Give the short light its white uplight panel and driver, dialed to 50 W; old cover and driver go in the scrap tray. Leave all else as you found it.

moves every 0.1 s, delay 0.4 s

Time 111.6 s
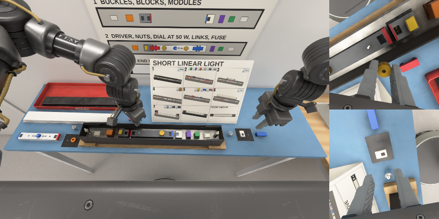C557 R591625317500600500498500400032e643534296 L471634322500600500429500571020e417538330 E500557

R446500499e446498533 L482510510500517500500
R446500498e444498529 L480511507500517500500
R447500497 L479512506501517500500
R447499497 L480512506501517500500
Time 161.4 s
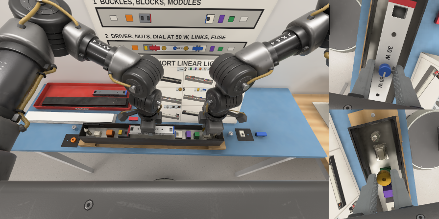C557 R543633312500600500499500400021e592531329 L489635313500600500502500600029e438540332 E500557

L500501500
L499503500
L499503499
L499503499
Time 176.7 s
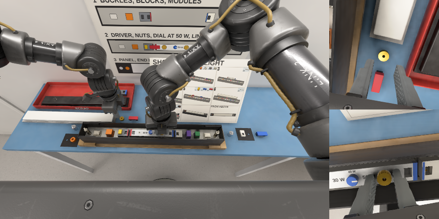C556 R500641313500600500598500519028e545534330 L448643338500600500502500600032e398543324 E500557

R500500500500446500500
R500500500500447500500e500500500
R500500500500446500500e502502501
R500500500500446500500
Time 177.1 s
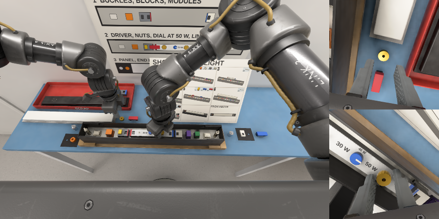C557 R500641313500600500556500583028e545533329 L448643338500600500502500600032e398543324 E500557

R500500500500447500500
R500500500500447500500e500502500
R500500500500446500500
R500500500500447500500
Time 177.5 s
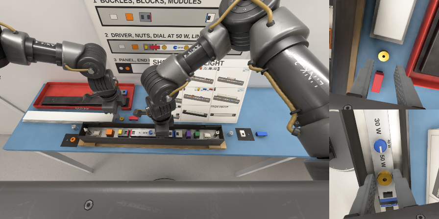C556 R500641313500600500482500598028e545534330 L448643338500600500502500600032e398543324 E500557

R500499500500451500484
R500500499500471500500
R500500500500496500500
R500500500500523500500
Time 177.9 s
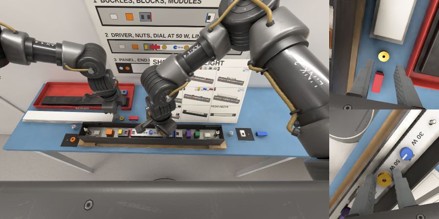C556 R500641313500600500418500557028e545533330 L448643338500600500502500600032e398543324 E500557

R500500500500543500500
R500500500500552500500
R500500500500554500500
R500500500500554500500
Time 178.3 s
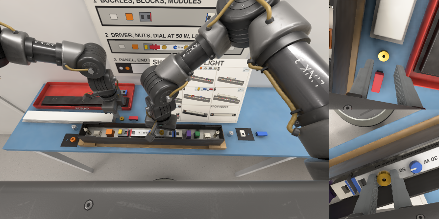C556 R500641313500600500402500518020e543531329 L448643338500600500502500600032e398543324 E500557

R500500500500554500500
R500500500500554500500e505507502
R500500500500554500500
R500500500500554500500
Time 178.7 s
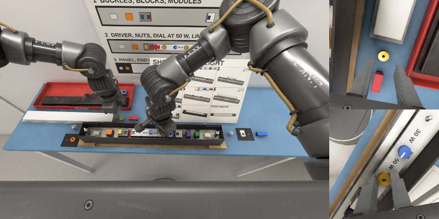C557 R500641313500600500435500576020e546536330 L448643338500600500502500600032e398543324 E500557

R500500500500554500500
R500499499500553500500
R500499499500553500500
R500499499500553500500e503507501 Le501500500
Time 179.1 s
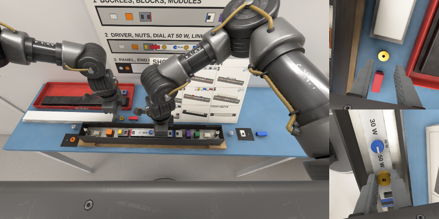C556 R499641313500600500508500600020e548539331 L448643338500600500502500600032e398543324 E500557

R500499499500553500500
R500499499500554500500
R500499499500553500500e499500500 Le500499500
R500499499500553500500
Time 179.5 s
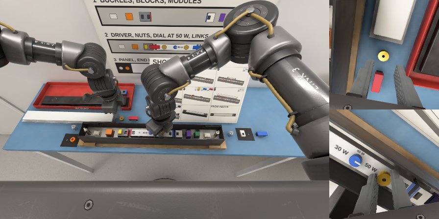C557 R499641313500600500576500565020e550544331 L448643338500600500502500600032e398543323 E500557

R500499499500554500500e499498500 Le500499500
R500499499500554500500
R500499499500553500500e498495500 Le501500500
R500499499500554500500e498494500
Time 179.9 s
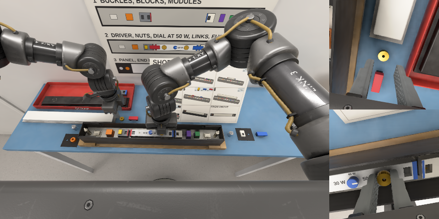C557 R499642313500600500600500494020e551547332 L448644338500600500502500600032e398543323 E500557

R500499499500553500500
R500499499500553500500e500500500 Le501500500
R500499500500553500500e498495500 Le500498500
R500499500500554500500
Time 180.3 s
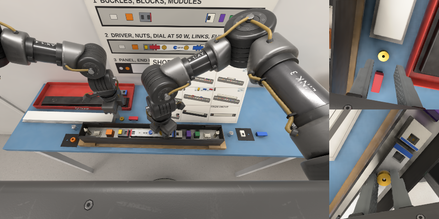C557 R500642313500600500566500425020e551547332 L448643338500600500502500600032e399543324 E500557

R500499500500554500500
R500499500500553500500e502508501
R500499500500550500500
R500499500500532500500
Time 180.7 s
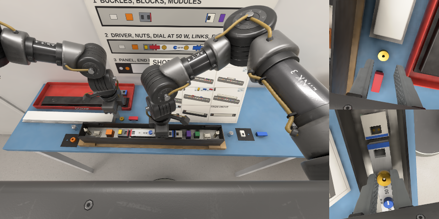C557 R500641313500600500496500400020e550545332 L448643338500600500502500600032e399542324 E500557

R500499500500513500500
hold
hold
hold
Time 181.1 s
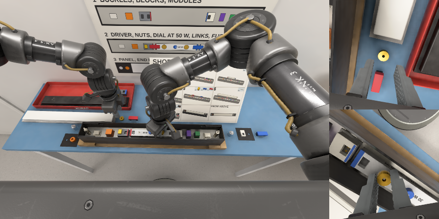C557 R500641313500600500428500431020e551548332 L448643338500600500502500600032e399542324 E500557

hold
hold
R500498500
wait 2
R500498500500497500514
R500499500500491500508
R500499500500473500500
R500500499500455500500e496491499
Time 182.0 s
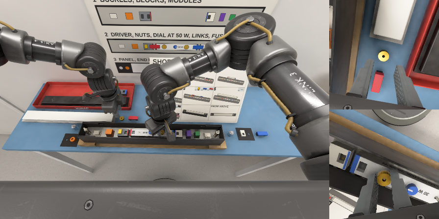C557 R500641313500600500420500440020e552549332 L448643338500600500502500600032e399542324 E500557

R500500499500446500500
R500500500500444500500
R500500500500444500500e496489499
R500500500500444500500
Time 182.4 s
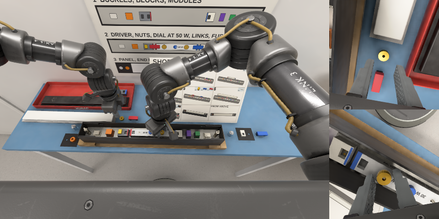C556 R499641313500600500432500427028e552548332 L448643338500600500502500600032e399542324 E500557

R500500500500443500500
R500499500500444500500
R501499500500445500500e495489498
R500500499500444500500
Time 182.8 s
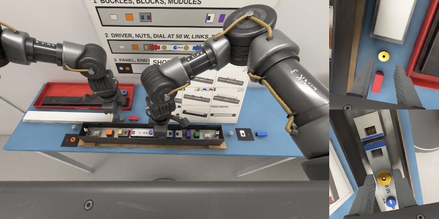C556 R499641313500600500505500400028e550544332 L448643338500600500502500600032e399542324 E500557

R500500500500444500500
R500500500500444500500e495488498
R500500500500444500500
R500499500500444500500
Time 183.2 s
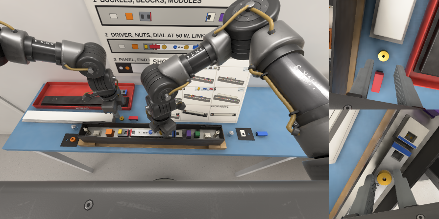C557 R500641313500600500576500435028e548540331 L448643338500600500502500600032e399542324 E500557

R500500500500444500500
R500500500500445500500e500498500
R501500500500444500500
R500500500500444501500
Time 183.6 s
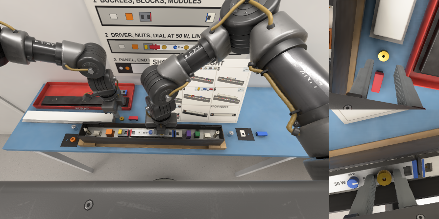C557 R499641313500600500599500511028e546535330 L448643338500600500502500600032e399542324 E500557

R500499500500444500500e502501501
R500499500500444500500
R500500500500444500500
R500500500500444500500e500501500
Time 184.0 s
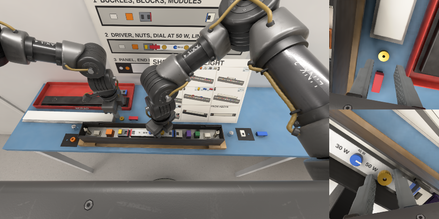C556 R500641313500600500560500580028e545534330 L448643338500600500502500600032e399542324 E500557

R500500499500444500500
R501500500500444500500
R501500500500444500500e502502501
R500500499500448500484
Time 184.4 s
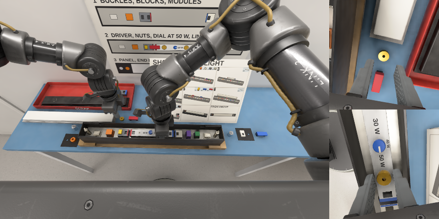C556 R499641313500600500483500599028e544533329 L448643338500600500502500600032e399542324 E500557

R500500500500469500500
R500499501500496500500
R500500500500525500500
R500500500500545500500
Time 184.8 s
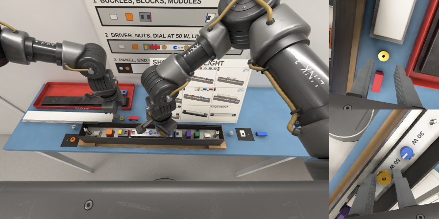C556 R500641313500600500417500555028e545533330 L448643338500600500502500600032e399542324 E500557

R500500500500555500500
R500500500500556500500
R500500500500556500500
R500500500500556500500
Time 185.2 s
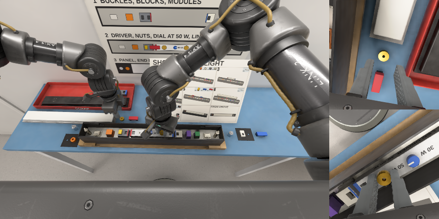C556 R500641313500600500410500544021e545534330 L448644338500600500502500600032e399543324 E500557

R500500500500556500500
R500499500500557500500
R500499500500556500500
R500499500500556500500e505508502
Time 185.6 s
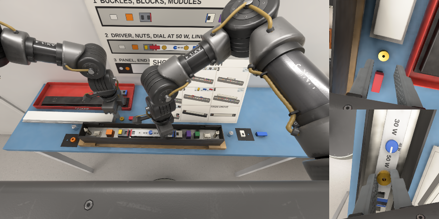C557 R500641313500600500470500595021e548539331 L448643338500600500502500600032e399542324 E500557

R500499500500555500500
R500499500500556500500
R500499500500556501500
R500499500500555500500e499494500
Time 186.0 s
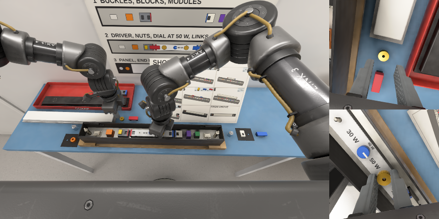C557 R500641313500600500549500587021e550544332 L448644338500600500502500600032e399542324 E500557

R500499500500555500500
R500499500500556500500e499497500 Le500499500
R500499500500556500500e498494500 Le497504499
R500499500500556500500
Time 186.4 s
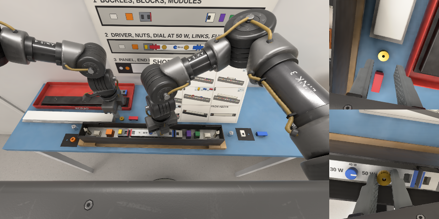C557 R500641313500600500597500524021e552548332 L448643338500600500502500600032e399542324 E500557

R500499500500556500500e501503501
R500499500500556500500e499499500 Le501499500
R500499500500556500500e498494500
R500499500500556500500
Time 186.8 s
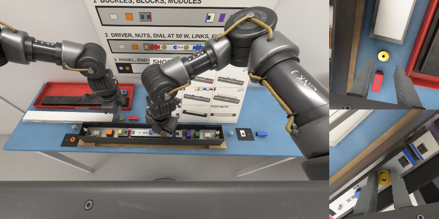C556 R500641313500600500585500447021e551546332 L448643338500600500502500600032e398543324 E500557

R500499500500556500500e501502501
R500499500500556500500e498495500 Le500499500
R500499500500556500500
R500499500500552500500e501503501
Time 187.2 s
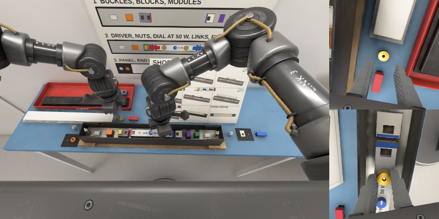C556 R499642313500600500520500402021e550546332 L448644338500600500502500600032e398544324 E500557

R500499500500534500500
R500499500500513500500
hold
hold
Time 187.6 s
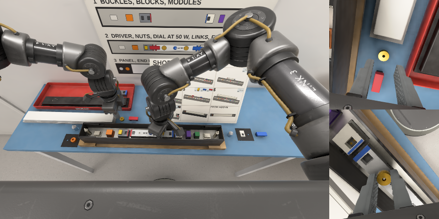C556 R500642313500600500435500424021e551547332 L448644338500600500502500600032e398544324 E500557

R500500500500497500515
R500500500500491500507
R500501500500474500500
R500501500500457500500
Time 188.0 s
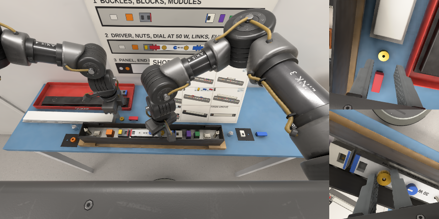C556 R500642313500600500420500439021e551547332 L448644338500600500502500600032e398543324 E500557

R500500500500449500500e496490499
R500499499500446500500
R500499499500445500500
R500500499500446500500e496489499
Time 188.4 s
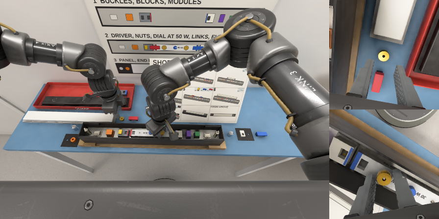C556 R500642313500600500432500426028e551547332 L448644338500600500502500600032e398543324 E500557

R501500500500447500500
R500500500500447500500
R500500500500446500500
R500500500500446500500e495488498
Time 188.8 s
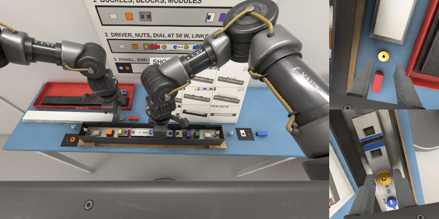C556 R499641313500600500502500400028e549542331 L448643338500600500502500600032e398543324 E500557

R500499500500447500500
R500499500500446500500
R500500500500446500500
R500500500500447500500
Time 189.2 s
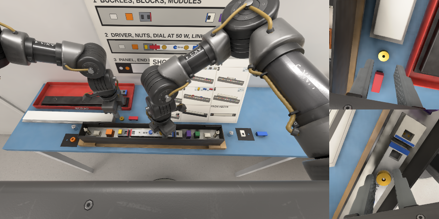C556 R500641313500600500572500431028e547539331 L448643338500600500502500600032e398543324 E500557

R500500500500447500500e499499500
R500500500500446501500
R500500500500446501500
R501500500500447500500e503502501
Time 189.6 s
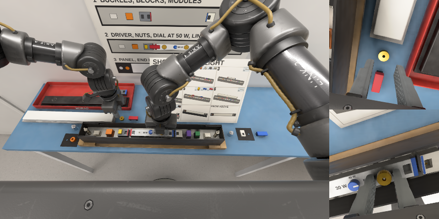C556 R500641313500600500600500501028e545534330 L448643338500600500502500600032e398543324 E500557

R500499500500447500500
R500500500500446500500
R500499500500446500500e500501500
R500500499500446500500
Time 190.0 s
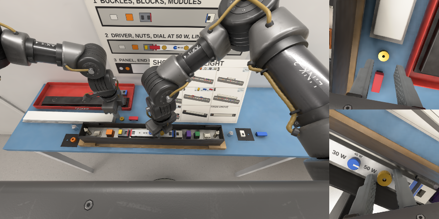C557 R500642313500600500570500572028e544533329 L448644338500600500502500600032e398543324 E500557

R500500500500446500500e499500500
R500500500500447500500e501503501
R500500500500447500500
R500500500500450500484
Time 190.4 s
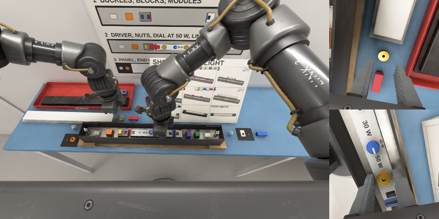C556 R500641313500600500500500600028e545533330 L448643338500600500502500600032e398543324 E500557

R500500500500470500500
R500500500500496500500
R500500500500524500500
R500500500500544500500
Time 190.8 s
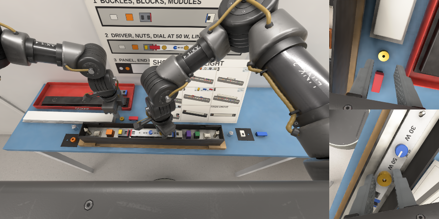C556 R499642313500600500429500571028e545534330 L448643338500600500502500600032e398543324 E500557

R500500500500553500500
R500500500500553500500
R500500500500554500500
R500500500500553500500e505506502
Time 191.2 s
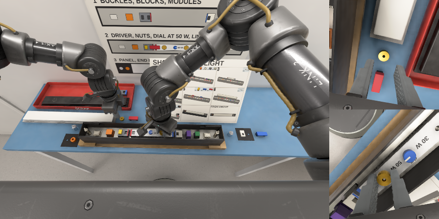C556 R500642313500600500421500561021e544534330 L448643338500600500502500600032e398543324 E500557

R500500500500554500500
R500500500500554500500
R500500500500554500500
R500500500500553500500
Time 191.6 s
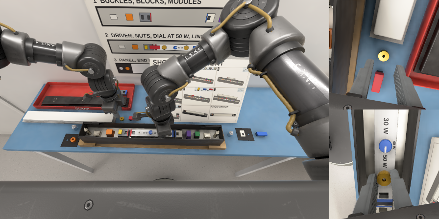C556 R500642313500600500486500599021e547539331 L448643338500600500502500600032e398543324 E500557

R500500500500554500500
R500500500500554500500
R500499499500553500500e502506501
R500499499500554500500
